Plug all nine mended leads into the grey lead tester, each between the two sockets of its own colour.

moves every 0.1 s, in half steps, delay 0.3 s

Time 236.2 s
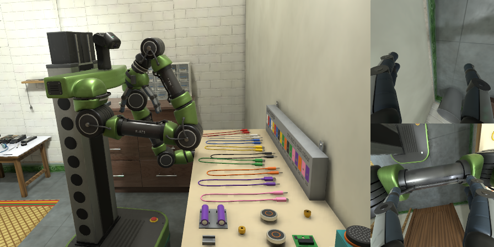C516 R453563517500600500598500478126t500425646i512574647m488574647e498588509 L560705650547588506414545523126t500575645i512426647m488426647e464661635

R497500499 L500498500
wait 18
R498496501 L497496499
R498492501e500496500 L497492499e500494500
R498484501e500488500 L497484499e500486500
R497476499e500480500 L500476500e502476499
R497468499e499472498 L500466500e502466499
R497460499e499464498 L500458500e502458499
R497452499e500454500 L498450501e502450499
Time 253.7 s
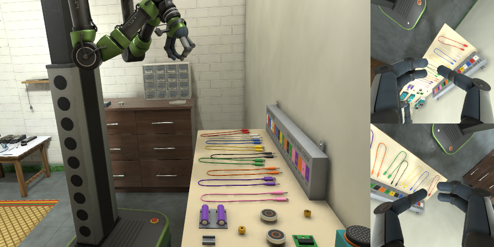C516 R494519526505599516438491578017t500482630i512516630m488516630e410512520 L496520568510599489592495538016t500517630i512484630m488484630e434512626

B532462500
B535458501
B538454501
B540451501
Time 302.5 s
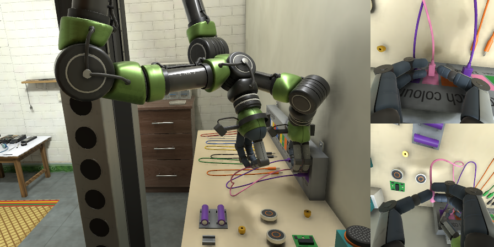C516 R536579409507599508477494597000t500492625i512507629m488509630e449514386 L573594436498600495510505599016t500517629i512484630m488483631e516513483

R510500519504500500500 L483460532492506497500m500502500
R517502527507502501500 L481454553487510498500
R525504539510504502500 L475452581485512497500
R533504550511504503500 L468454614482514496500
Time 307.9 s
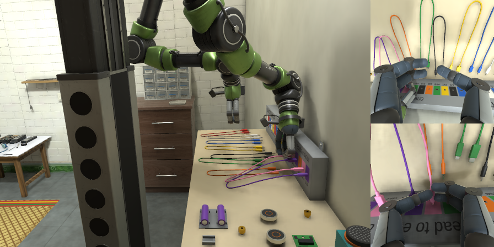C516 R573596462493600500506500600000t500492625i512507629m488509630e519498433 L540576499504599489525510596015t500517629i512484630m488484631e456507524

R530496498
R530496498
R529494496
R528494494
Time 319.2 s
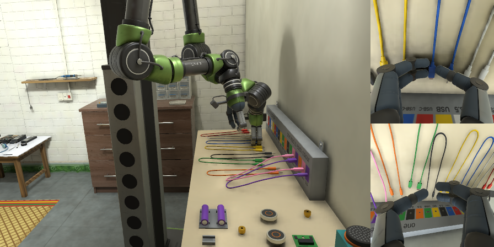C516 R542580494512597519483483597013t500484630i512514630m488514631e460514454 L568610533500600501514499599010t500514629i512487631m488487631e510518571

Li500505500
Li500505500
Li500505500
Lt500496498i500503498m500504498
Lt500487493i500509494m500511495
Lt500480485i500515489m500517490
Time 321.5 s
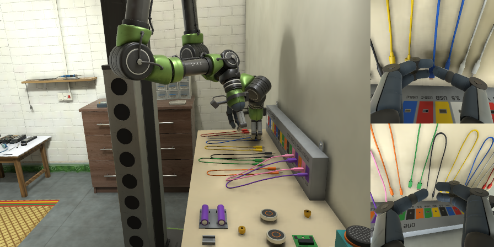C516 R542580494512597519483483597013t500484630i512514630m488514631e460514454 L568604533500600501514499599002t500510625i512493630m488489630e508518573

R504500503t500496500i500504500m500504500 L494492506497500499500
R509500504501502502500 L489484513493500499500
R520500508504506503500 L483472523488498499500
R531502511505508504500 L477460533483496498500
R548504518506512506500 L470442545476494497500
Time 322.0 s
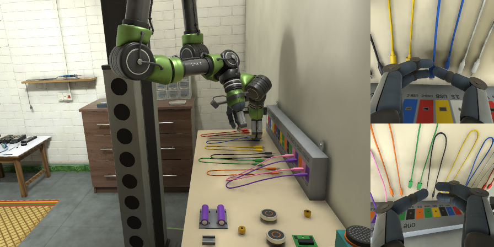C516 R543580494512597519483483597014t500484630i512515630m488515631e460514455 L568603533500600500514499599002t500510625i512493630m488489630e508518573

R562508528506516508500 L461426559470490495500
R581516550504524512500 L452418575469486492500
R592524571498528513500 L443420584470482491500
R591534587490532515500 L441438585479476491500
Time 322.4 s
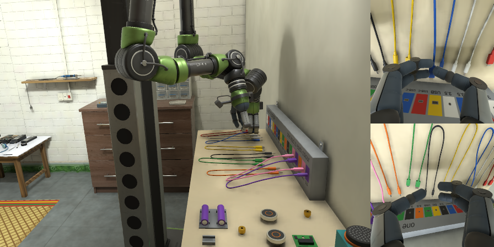C516 R547581495511597521487480597021t500480630i512518630m488518631e464516458 L565598537501600492512507599002t500510625i512493630m488489630e501518580

R579544594481532515500 L443458580488472490500
R557548587478530514500 L455478565494472494500
R539546574477526512500 L464488548501474497500
R521538557480520509500 L477494533504478498500
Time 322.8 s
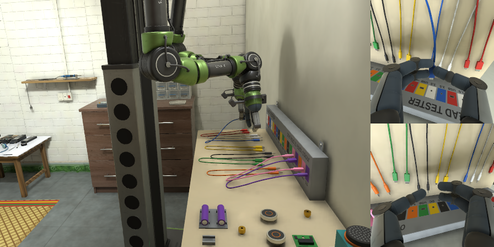C516 R560584505507598520502480598021t500480630i512518630m488518631e482518468 L557586549507597477504523597002t500510625i512493630m488489630e482514592

R510530540481516508500 L484496522504482500500
R502522526485512506500 L490498515504488500500
R499516516488510504500 L493500508503492501500
hold
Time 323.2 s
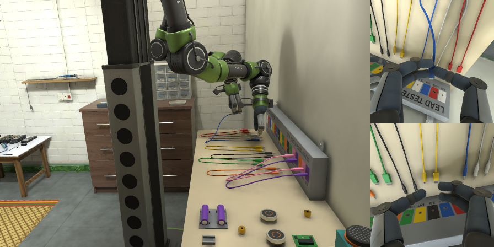C516 R568592517502600507518493598021t500480630i512518630m488518631e501515482 L551583558513596477491524597002t500510625i512493630m488489630e472510596

R497506504
hold
L497498499
hold
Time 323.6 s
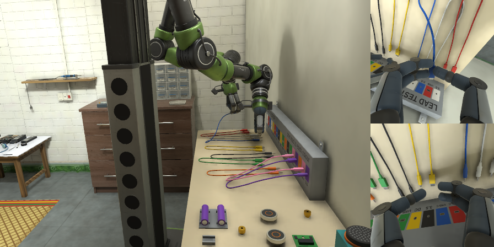C516 R568595520500600499524501597021t500480630i512518630m488518631e507513488 L550583560514597479485523596002t500510625i512493630m488489630e471510596

hold
hold
R495508498
R490520498
R487534500501502502500
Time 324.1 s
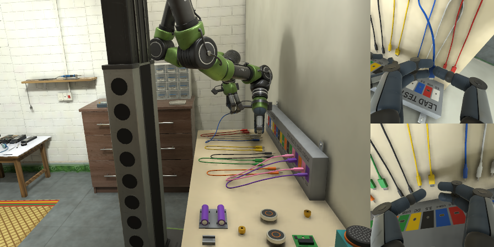C516 R568596521500600499524501597021t500480630i512518630m488518631e508512488 L550583560514597479485523596002t500510625i512493630m488489630e471510596

R487546500
R489552501
R491554500
R494548501
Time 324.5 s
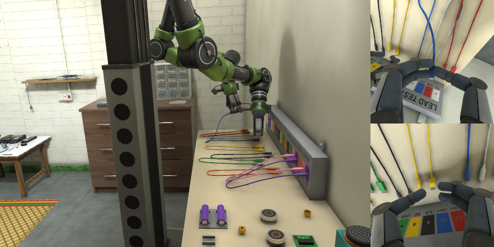C516 R567599521500600499524501597021t500480630i512518630m488518631e508512488 L550583560514597479485523596002t500510625i512493630m488489630e471510596

R495542498
R497530499
R499522498
hold
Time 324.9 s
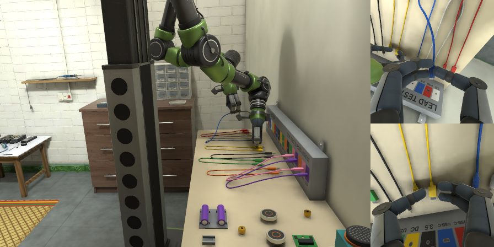C516 R566607521499600499525501597021t500480630i512518630m488518631e511511491 L550583560514597479485523596002t500510625i512493630m488489630e471510596

hold
R497508499502500499500
hold
Rt500499502
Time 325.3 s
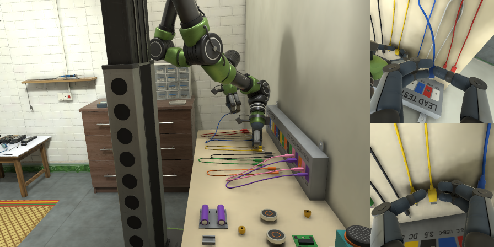C516 R566610521499600499525501597020t500481628i512518630m488518631e513510493 L550583560514597479485523596002t500510625i512493630m488489630e471509596

hold
Rt500502502i500496500m500496500
Rt500503501i500495500m500495500
Rm500495500
R498508501t500503501i500495500m500495500
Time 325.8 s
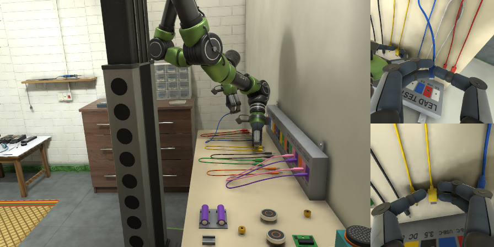C516 R566610521500600499525501597020t500481628i512518630m488518631e513510493 L550583560514597479485523596002t500510625i512493630m488489630e471509596

Rt500503501i500495500m500495500
Rt500498501i500495500m500501500
Ri500495500m500501500
Ri500495500
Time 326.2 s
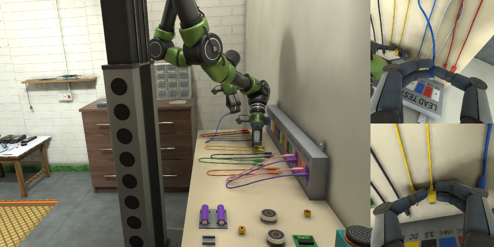C516 R566610521500600499525501597013t500483628i512513630m488514630e513510493 L550583560514597479485523596002t500510625i512493630m488489630e471510596

Rt500501501i500501500m500498500
Rt500504500i500499499m500496499
Rt500507498i500497498m500494498
Ri500496498
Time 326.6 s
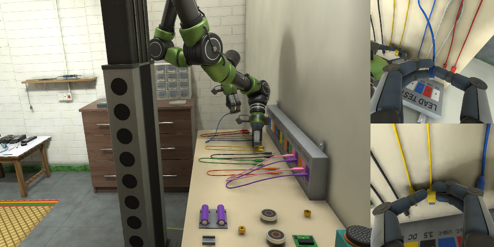C516 R566610521500600500525500597011t500483628i512508630m488513630e513510493 L550583560514597479485523596002t500510625i512493630m488489630e471510596

hold
hold
hold
hold
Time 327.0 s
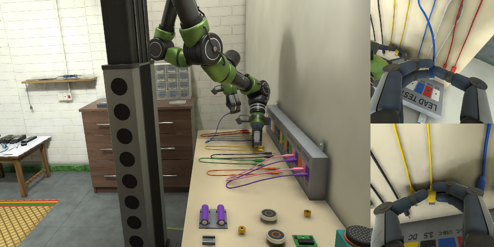C516 R566610521500600500525500597009t500484627i512508630m488512630e513510493 L550583560514597479485523596002t500510625i512493630m488489630e471510596

hold
R497500499
R497494499
R497488499
R497480499
R499470498
R496466497
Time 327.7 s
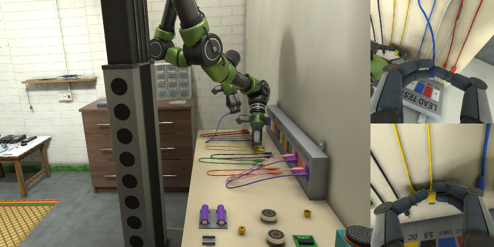C516 R566610521500600500525500597009t500485628i512508630m488512630e513510492 L550583560514597479485523596002t500510625i512493630m488489630e471510596

R495466496504500498500 L501498497
R492470493507500496500 L505496497498504501500
R487468489512500493500 L512494496496506502500
R481460485518500491500 L517490493496510502500
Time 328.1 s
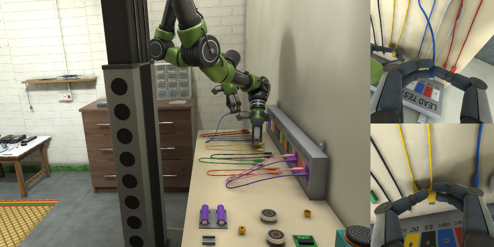C516 R566606521500600500525500597009t500485628i512508630m488512630e510511491 L550583560514597479485523596002t500510625i512493630m488489630e471510596

R474444480523498488500 L525490487495512503500
R465428473528498485500 L533490480495516503500
R453410466531500481500 L541492467497518504500
R439402458530504480500 L549494451500520504500
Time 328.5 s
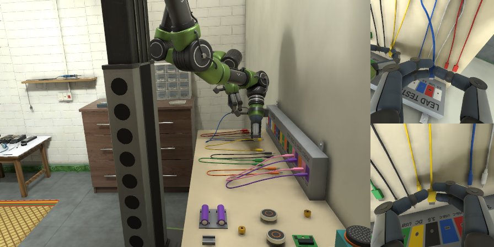C516 R564599519504600509525491597009t500485628i512508630m488512630e500515482 L553582559512597477489524596002t500510625i512493630m488489630e472510593

R420418447527512479500 L558498422507522505500
R408444438522520482500 L565506396514524506500
R409470435518528486500 L559522376522522507500
R422488437511532490500 L549536370526520507500
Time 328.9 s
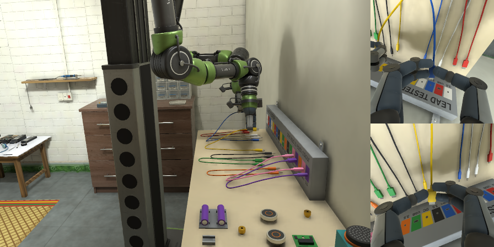C516 R558587515513597522524475594009t500485628i512508630m488512630e487518472 L559581554508596475497525597002t500510625i512493630m488489630e477513591

R442500445506534494500 L534548380530514505500
R456508455502530499500 L523552398530508505500
R471512466500526500500 L515548422527502504500
R481514476499520503500 L510538443524500503500
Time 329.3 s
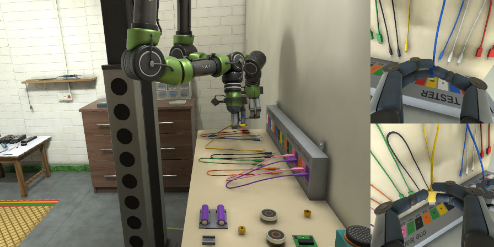C516 R545582505524593528534465587009t500485628i512508630m488512630e467516459 L568585536502599486508514599002t500510625i512493630m488489630e497518583

R488512486499516503500 L508528464519498501500
R491510491499512503500 L508518476514498501500
L509512486
L511510494
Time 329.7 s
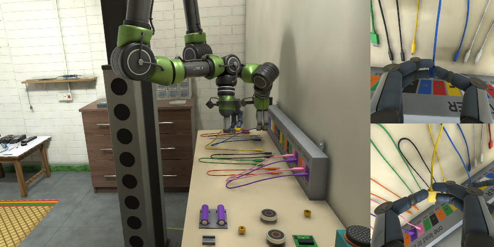C516 R540584499527593525547465581009t500485628i512508630m488512630e460515455 L571593523499600502509498600002t500510625i512493630m488489630e514517567

L511508499
hold
L504502500
hold
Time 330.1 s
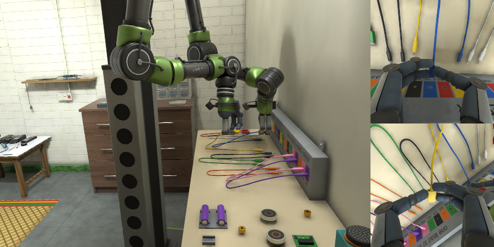C516 R540585498527593524550465579009t500485628i512508630m488512630e460515455 L572595522498600506509495599002t500510625i512493630m488489630e516517563

L501500502
hold
hold
hold
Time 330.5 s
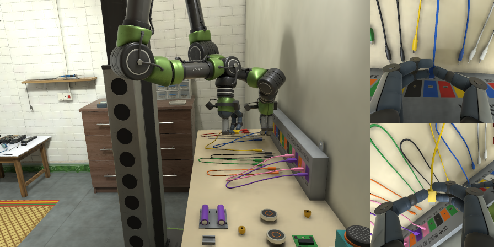C516 R540585498527593524550465579009t500485628i512508630m488512630e460515455 L574595522498600506509495599002t500510625i512493630m488489630e518516563

hold
L506500499
L513500500
L521500498
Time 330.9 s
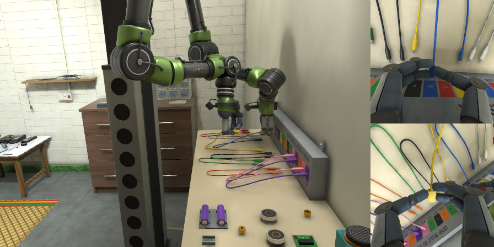C516 R540585498527593524550465579009t500485628i512508630m488512630e460515455 L574595522498600506509495599002t500510625i512493630m488489630e518516563

L523498497
L521498498499500498500
L518498500
L512500501
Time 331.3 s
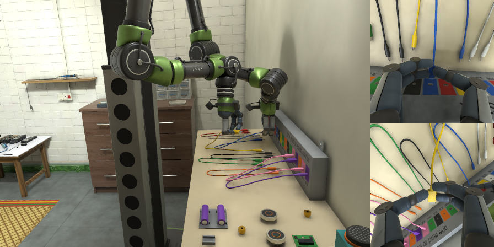C516 R540585498527593524550465579009t500485628i512508630m488512630e460515455 L576595521498600506509495599002t500510625i512493630m488489630e519516562

L509500500
hold
L504498500
hold
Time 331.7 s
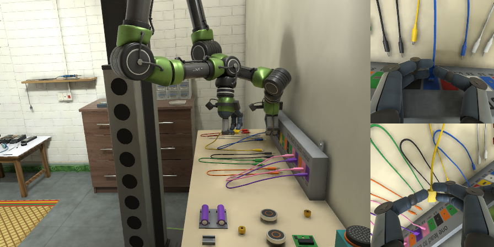C516 R540585498527593524550465579009t500485628i512508630m488512630e460515455 L579595521499600505509495599002t500510625i512493630m488489630e521515560

hold
L504498500
L506498499
L512498498
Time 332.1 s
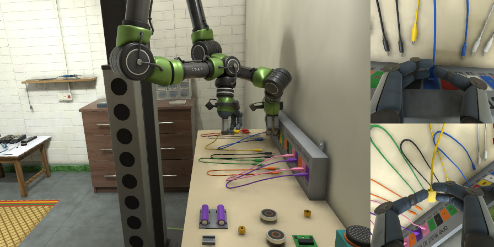C516 R540585498527593524550465579009t500485628i512508630m488512630e460515455 L579595521499600505509495599002t500510625i512493630m488489630e521515560

L519498497
L523498497
L528498497
L529498496
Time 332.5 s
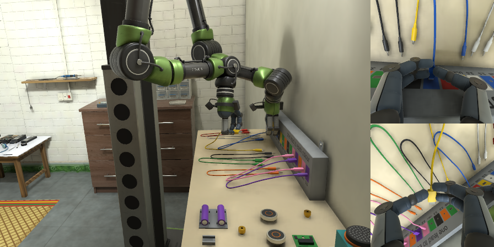C516 R540585498527593524550465579009t500485628i512508630m488512630e460515455 L579595521499600506509495599002t500510625i512493630m488489630e521515560

L527498495
L525498496
hold
R504502500500500500500 L526498498
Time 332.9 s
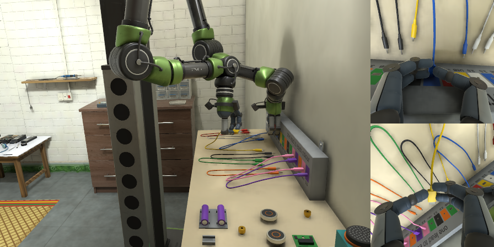C516 R539585498528593524550465579009t500485628i512508630m488512630e460515455 L581595521499600506509495599002t500510625i512493631m488488630e523515559

hold
L521498498
L517498498
R505500502
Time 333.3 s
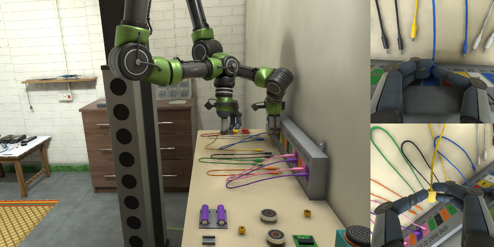C516 R539585498528593524549465579009t500485628i512508630m488512630e460515455 L581595521499600506510495599002t500510625i512493631m488488630e523515559

hold
hold
L517498498
hold
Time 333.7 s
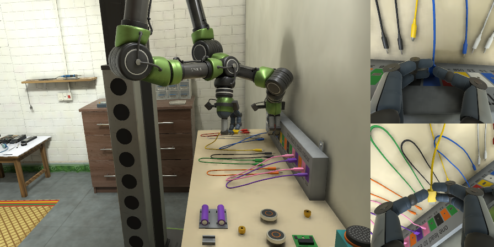C516 R539585498528593524550465579009t500485628i512508630m488512630e460515455 L581595521499600506510495599002t500510625i512493631m488488630e522515559

hold
L517498498498498501500t500485491i500515489m500516490
Lt500493497i500506494m500509495
Lt500503503i500495498m500499499
Lt500507505i500492500m500496500
Lt500508505i500491500m500495500
Lt500509505i500492501
Lt500504502m500496501
